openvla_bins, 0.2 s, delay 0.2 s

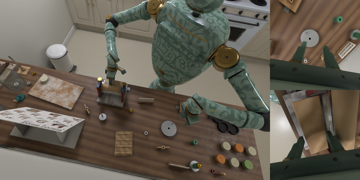R -167 -61 1073, -13 65 75, -17 73 -66, 59. L 284 166 839, 3 51 86, 20 84 -50, 44. Base. Camera 1014, 8 -48 -87

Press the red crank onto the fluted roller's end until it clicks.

130 122 128 128 128 128 137 146 131 112 126 93 69 102 128 128 128
